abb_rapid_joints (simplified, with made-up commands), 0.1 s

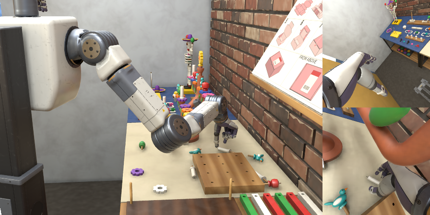R joints -3 40 17 87 35 -59 17, 490 -561 46, 5 10 -99, 88 -48 -1, 26, tips 15 18 125, 15 75 125, 6 43 74, -10 40 66, -21 39 60. L joints 120 54 -78 92 86 -97 37, 548 299 588, 0 0 -100, -100 0 0, 96, tips 15 12 123, 21 -106 124, 4 -106 125, -13 -107 122, -28 -104 102. Torso joints 759. Base. Camera -920 -696 601, 93 26 -28, 27 -96 -1
T_ROB_R: MoveAbsJ [-2.8,40.0,17.1,87.0,35.4,-58.9,16.5], v10, fine, tool0;
T_ROB_R: g_MoveTo 26.4;
T_ROB_R: Set_thumb [15.4,18.1,124.7];
T_ROB_R: Set_index [15.3,75.4,125.2];
T_ROB_R: Set_middle [5.8,43.4,74.0];
T_ROB_R: Set_ring [-9.7,40.1,65.9];
T_ROB_R: Set_little [-20.9,38.9,60.1];
T_ROB_L: MoveAbsJ [120.2,54.0,-77.6,91.5,86.1,-97.0,37.0], v10, fine, tool0;
T_ROB_L: g_MoveTo 96.0;
T_ROB_L: Set_thumb [15.1,12.0,123.1];
T_ROB_L: Set_index [21.1,-105.7,124.2];
T_ROB_L: Set_middle [4.0,-106.2,125.3];
T_ROB_L: Set_ring [-12.5,-106.9,121.5];
T_ROB_L: Set_little [-28.1,-104.4,102.2];
Set_torso [759.1];
Set_base [0.0,0.0,0.0];

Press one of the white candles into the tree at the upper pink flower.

T_ROB_R: MoveAbsJ [-2.8,40.0,17.2,86.9,35.6,-58.8,16.3], v10, fine, tool0;
T_ROB_R: g_MoveTo 26.1;
T_ROB_R: Set_thumb [15.4,18.2,124.7];
T_ROB_R: Set_index [15.2,75.0,125.1];
T_ROB_R: Set_middle [5.7,43.8,73.5];
T_ROB_R: Set_ring [-9.7,40.2,65.7];
T_ROB_R: Set_little [-20.6,38.8,60.1];
